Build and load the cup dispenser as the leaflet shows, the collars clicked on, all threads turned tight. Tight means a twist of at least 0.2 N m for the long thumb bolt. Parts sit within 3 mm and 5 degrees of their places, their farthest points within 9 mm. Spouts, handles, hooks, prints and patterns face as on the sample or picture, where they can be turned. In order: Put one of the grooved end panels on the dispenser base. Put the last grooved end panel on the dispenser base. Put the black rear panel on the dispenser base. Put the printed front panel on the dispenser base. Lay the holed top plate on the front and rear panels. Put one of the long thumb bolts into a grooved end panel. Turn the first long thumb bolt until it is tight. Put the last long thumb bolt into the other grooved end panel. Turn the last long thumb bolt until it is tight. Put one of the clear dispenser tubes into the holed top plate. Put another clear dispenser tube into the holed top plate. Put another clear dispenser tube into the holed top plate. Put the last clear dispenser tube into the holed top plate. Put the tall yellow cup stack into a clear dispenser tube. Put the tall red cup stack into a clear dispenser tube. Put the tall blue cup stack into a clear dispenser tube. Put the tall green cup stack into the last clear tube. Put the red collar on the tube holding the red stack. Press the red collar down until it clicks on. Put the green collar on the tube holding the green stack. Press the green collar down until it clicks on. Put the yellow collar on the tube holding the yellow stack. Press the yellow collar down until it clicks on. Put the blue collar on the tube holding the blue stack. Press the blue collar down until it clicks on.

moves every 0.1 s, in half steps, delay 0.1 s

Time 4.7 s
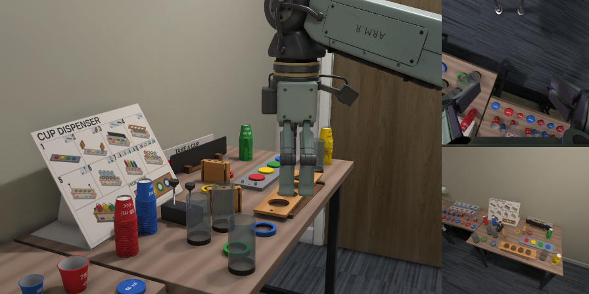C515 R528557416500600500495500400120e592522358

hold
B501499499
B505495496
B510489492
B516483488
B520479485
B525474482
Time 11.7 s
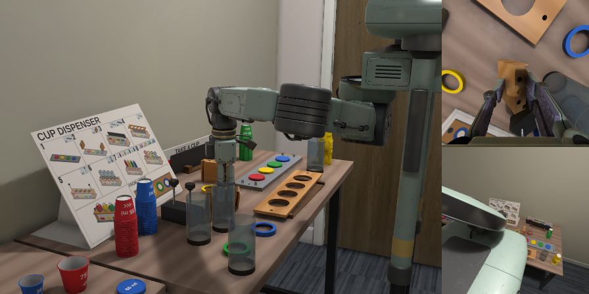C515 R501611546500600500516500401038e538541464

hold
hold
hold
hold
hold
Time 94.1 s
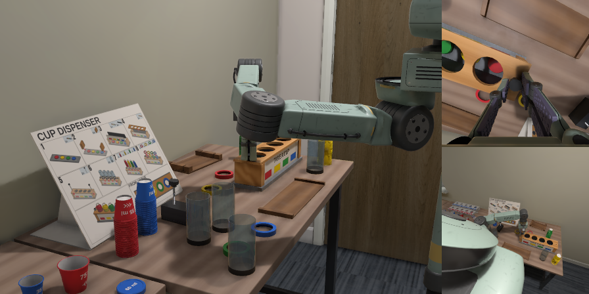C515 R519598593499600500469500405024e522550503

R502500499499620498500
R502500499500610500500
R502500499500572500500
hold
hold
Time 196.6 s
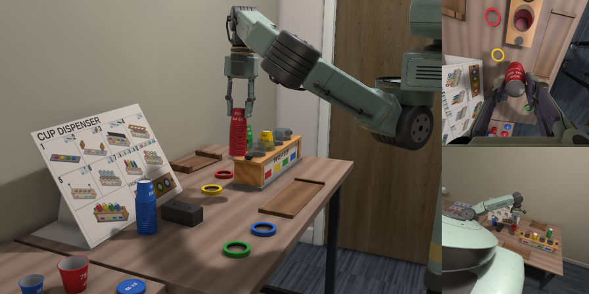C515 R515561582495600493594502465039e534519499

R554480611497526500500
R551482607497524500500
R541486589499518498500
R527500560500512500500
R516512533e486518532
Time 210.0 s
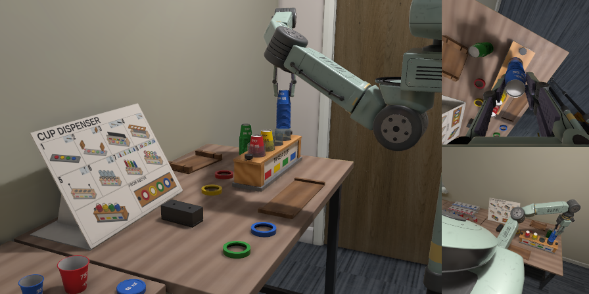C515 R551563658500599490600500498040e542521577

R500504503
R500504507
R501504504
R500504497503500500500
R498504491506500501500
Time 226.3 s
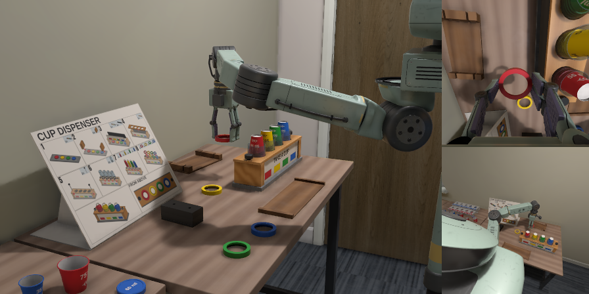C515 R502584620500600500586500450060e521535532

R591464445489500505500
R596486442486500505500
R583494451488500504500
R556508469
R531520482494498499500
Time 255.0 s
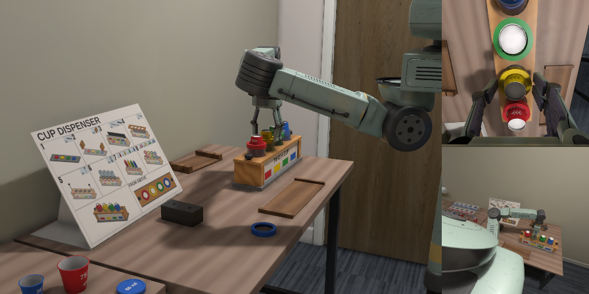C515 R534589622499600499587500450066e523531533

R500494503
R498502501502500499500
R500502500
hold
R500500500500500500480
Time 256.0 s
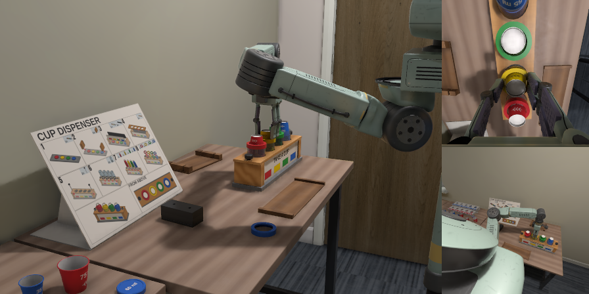C515 R534588622500600500587500450046e522531533

hold
R500506500
R500514500
R500520500
R500526500
R500532500
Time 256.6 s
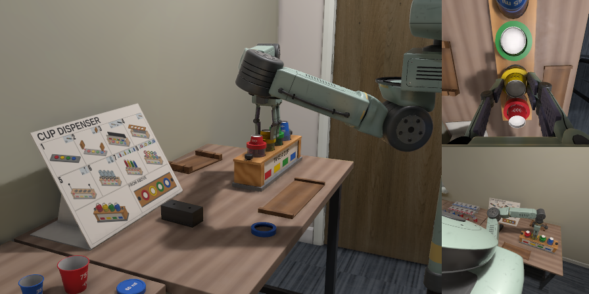C515 R534589622500600500587500450046e522532533

R500536500
hold
hold
R500520500
R500500500
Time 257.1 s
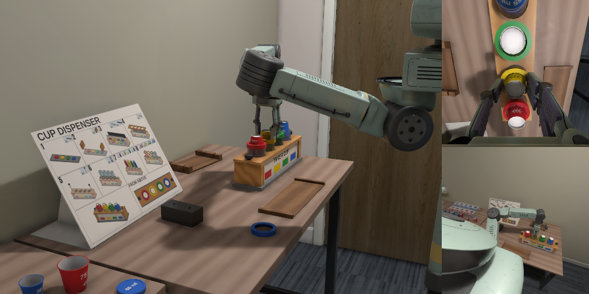C515 R534589622500600500587501450047e522532533

R500466500
R499426496500500500531
R499402471
R496410444
R492458412
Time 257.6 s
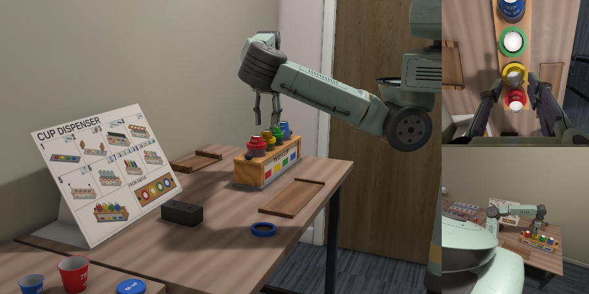C515 R534574619500600500587500450053e525525528

R488512389
R487546378
R488554379
R490558378
R490556381
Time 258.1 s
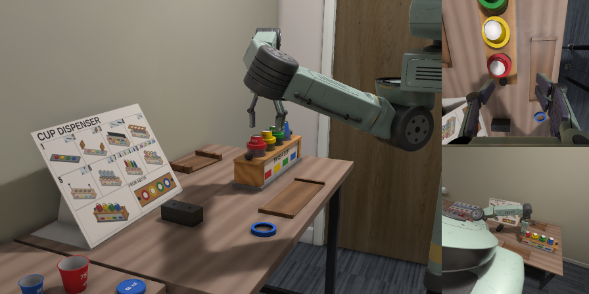C515 R531580589499600500587501450077e529532496

R490556381
R491554383
R491554383
R490556381
R490556381
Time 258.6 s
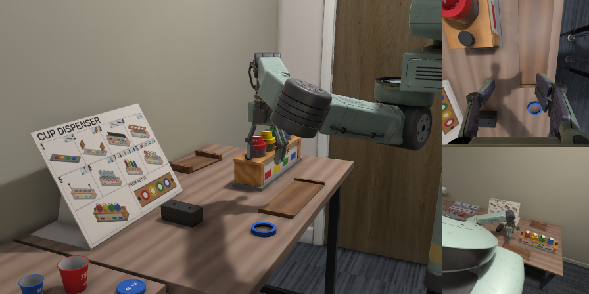C515 R528594558500600500587501450077e545546466

R490556381
R489554384
R491550390
R491546403
R492536422
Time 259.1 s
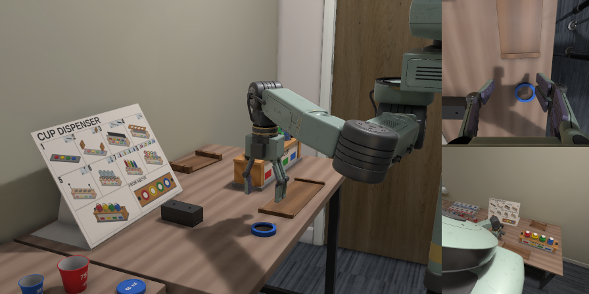C515 R526608527500600500587500450077e571560447

R494526445
R496514468
R498508484
hold
hold
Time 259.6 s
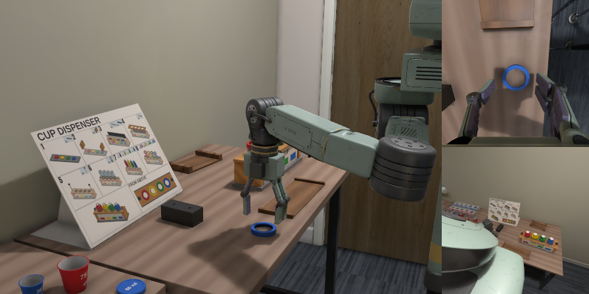C515 R525614516500600500587500450077e579562444

hold
R501508502
R501518502
R501528502
R502532499
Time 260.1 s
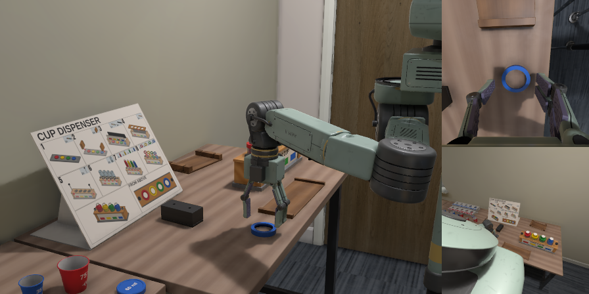C515 R525617517500600500587500450077e578564444

R502526499
R500518500502500499473
hold
R500504500
hold
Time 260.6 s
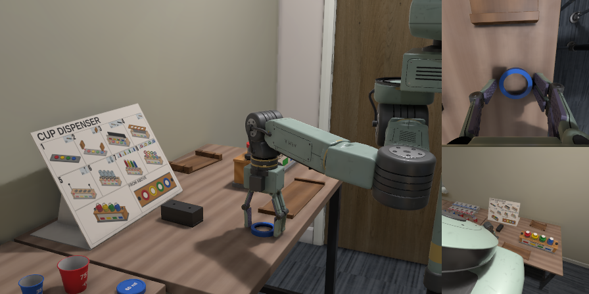C515 R525621516500600500587500450063e579566444

hold
hold
hold
hold
hold
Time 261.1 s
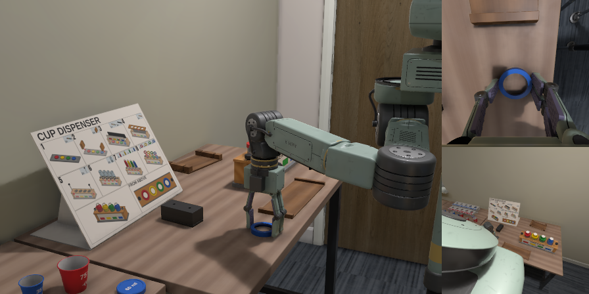C515 R525621516500600500587500450060e579566444

hold
R500484500e497500502
R504466505
R517452530498500501500
R533442558
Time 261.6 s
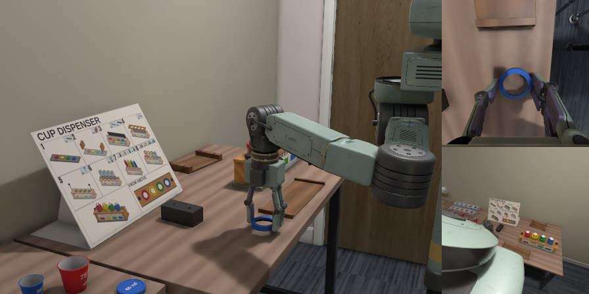C515 R527615519500600500587500450060e577564445

R545438581498500501500
R553440593498500501500
R556442600
R552444601499500498500
R545446606497500500500
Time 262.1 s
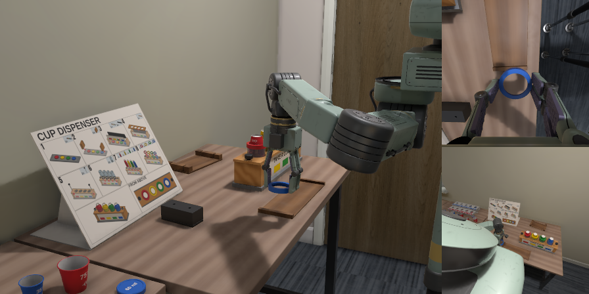C515 R540599543498600497587500451060e557549456

R540450612
R532454618500500500500
R525458618500500500500
R520462622498500501500
R514466624e440464638
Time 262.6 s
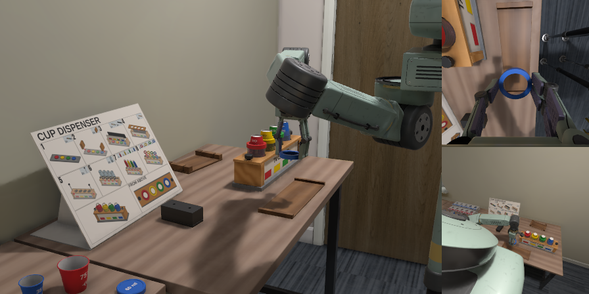C515 R548587573497600494587499450060e534530488

R508468626500500503500e445486645
R505470625e461488640
R505470625498500501500e482474635
R504470624498500501500e488490635
R502470628500500503500e490510639
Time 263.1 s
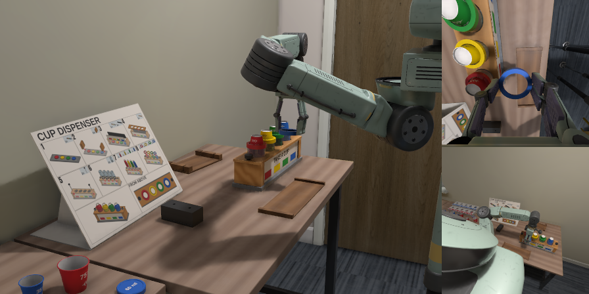C515 R550578607497600492587499450060e525525526

R502472625500500503500
R504472626500500503500
R504470626500500503500
R504474626500500503500
R503482622500500503500
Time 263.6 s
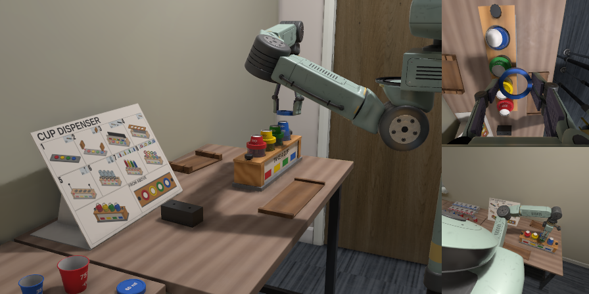C515 R551571639496599490587499451060e531524560

R502508600
R499536570
R497548540501500502500
R496542515
R498530504
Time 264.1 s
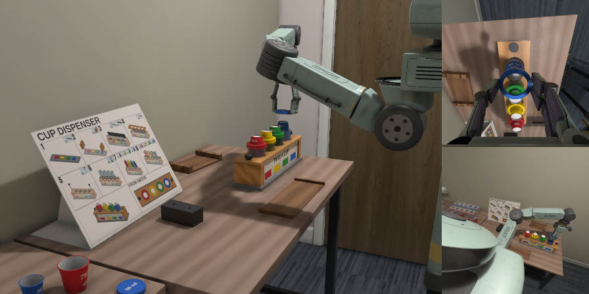C515 R552578656494599489587499451060e537529575

R497520500
R499510498
hold
R500500500
hold
R500504500
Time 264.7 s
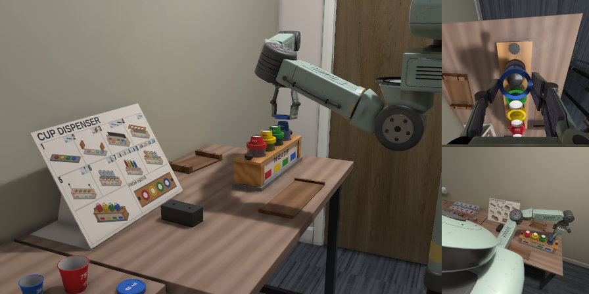C515 R552580656494599489587500451060e536530575

R499518498498500501500
R497534500
R498538501498500501500
R502532503
R502524503
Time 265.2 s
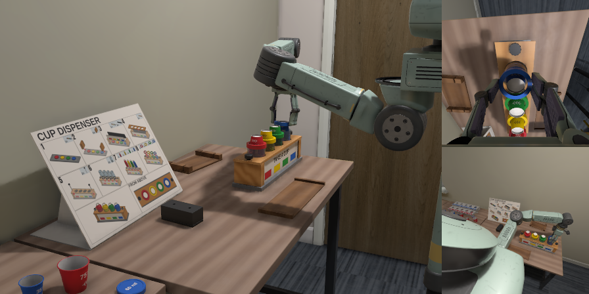C515 R552587656494599488587500451060e535533576

R500516500
R496508495
R494504492
R497504492503500500500
R498506497504500499500
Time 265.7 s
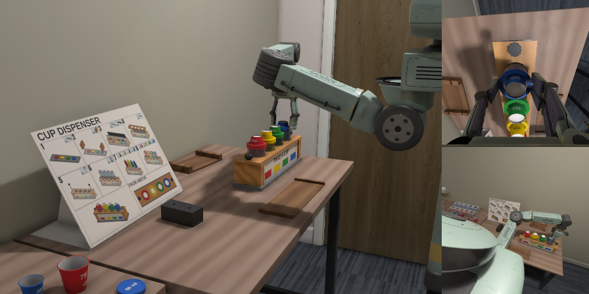C515 R551590655494599490587500451060e534534574

R499506498505500496500
R499508498508500494500
R500508500512500493500
R498506501512500493500
R498506501
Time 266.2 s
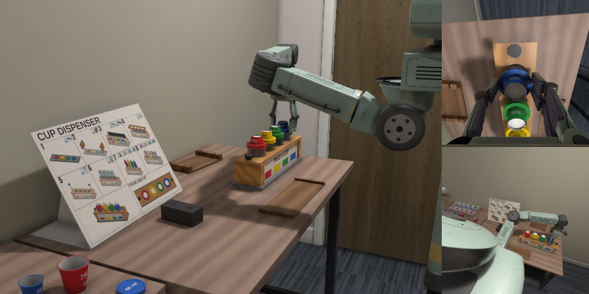C515 R551591655499600498587500451060e530536569

hold
R500504500
hold
R500504500500500500510
R500504500500500500506
hold
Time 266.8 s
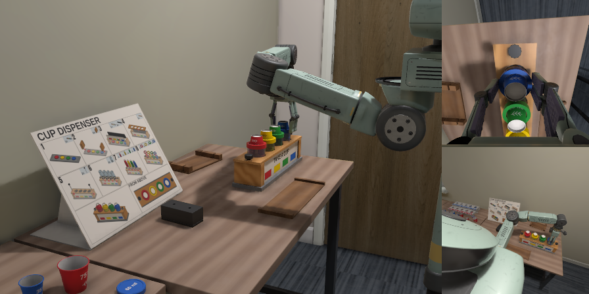C515 R551592655499600499587500451066e530537568

hold
R500496500
R500484500
R500474500
R500480500502502499500
